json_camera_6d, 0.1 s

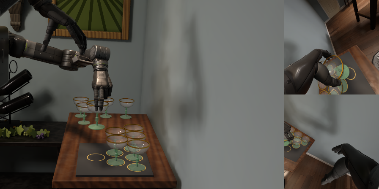R -242 -139 1084, -7 97 24, 100 5 6, 96, tips 15 -12 123, 21 106 124, 4 106 125, -13 107 122, -28 104 102. L -183 41 1452, -7 97 24, -23 -24 94, 83, tips 15 2 125, 24 -96 125, 6 -95 125, -10 -42 56, -22 -42 51. Camera 641, 6 -97 -24
{"right": {"position": [-0.242, -0.139, 1.084], "rotation": [-0.044, -0.242, 0.969, 0.997, 0.053, 0.058], "gripper": 0.096, "thumb": [0.015, -0.012, 0.123], "index": [0.021, 0.106, 0.124], "middle": [0.004, 0.106, 0.125], "ring": [-0.013, 0.107, 0.122], "little": [-0.028, 0.104, 0.102]}, "left": {"position": [-0.183, 0.041, 1.452], "rotation": [-0.972, -0.008, -0.235, -0.226, -0.244, 0.943], "gripper": 0.083, "thumb": [0.015, 0.002, 0.125], "index": [0.024, -0.096, 0.125], "middle": [0.006, -0.095, 0.125], "ring": [-0.010, -0.042, 0.056], "little": [-0.022, -0.042, 0.051]}}

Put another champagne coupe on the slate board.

{"right": {"position": [-0.242, -0.140, 1.085], "rotation": [-0.044, -0.241, 0.969, 0.997, 0.052, 0.058], "gripper": 0.096, "thumb": [0.015, -0.012, 0.123], "index": [0.021, 0.106, 0.124], "middle": [0.004, 0.106, 0.125], "ring": [-0.013, 0.107, 0.122], "little": [-0.028, 0.104, 0.102]}, "left": {"position": [-0.187, 0.086, 1.457], "rotation": [-0.986, -0.023, -0.162, -0.152, -0.240, 0.959], "gripper": 0.068, "thumb": [0.016, -0.013, 0.126], "index": [0.023, -0.085, 0.126], "middle": [0.006, -0.090, 0.125], "ring": [-0.011, -0.043, 0.056], "little": [-0.021, -0.042, 0.051]}}
